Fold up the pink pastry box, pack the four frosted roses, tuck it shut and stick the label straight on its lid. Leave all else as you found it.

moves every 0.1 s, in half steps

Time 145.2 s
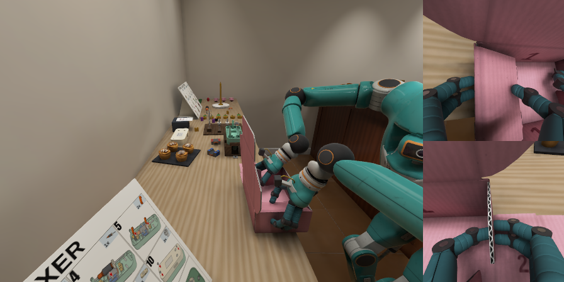C523 R541614410427568499499500600000t500492629i512506630m488507629e604545477 L550606359457587522512481597056t500536637i512464638m488463638e605559277

L498520499491496496500m500503500
L496520499491496496500
L496520499491496498500m500503499
L496520499491496498500i500502499
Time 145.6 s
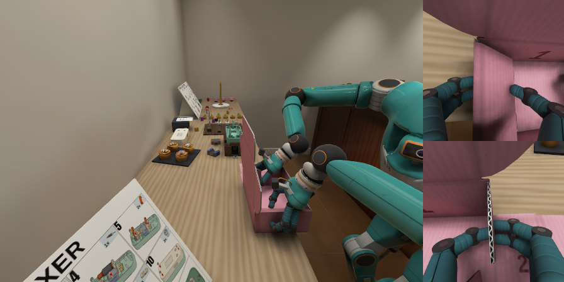C523 R541614410427568499499500600000t500492629i512506630m488507629e604545477 L550609359458589516509487599052t500534636i512465637m488465638e603560280

L497520497491496498500t500499499
L497516497491496498500
L497514495491496498500i500501499m500501499
L496514493491496498500t500499499
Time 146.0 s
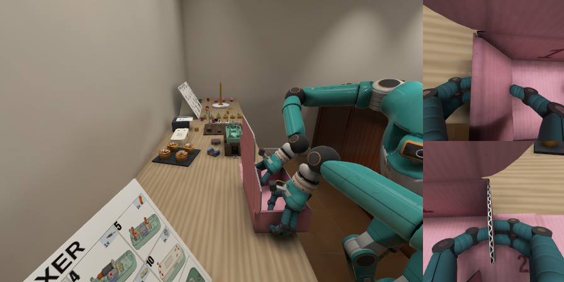C523 R541614410427568499499500600000t500492629i512506630m488507629e604545477 L549612358459591509506493600050t500534635i512467636m488467637e602561283

L498512490491496498500
L498510490494496500500i500501499m500500499
L497508488494496500500t500499499
L498506490
